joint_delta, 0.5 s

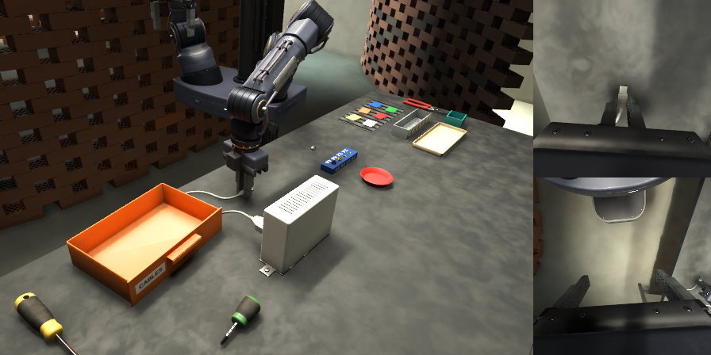R joints -57 24 -18 82 -8 88 40, 377 3 309, 0 0 -100, 0 100 0, 110. L joints 26 52 21 63 -40 67 -16, 588 375 18, 0 0 -100, 31 95 0, 15. Torso joints 483. Camera 1270 769 566, -75 -37 -54, -48 88 6

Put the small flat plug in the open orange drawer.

L459427510442538627486485
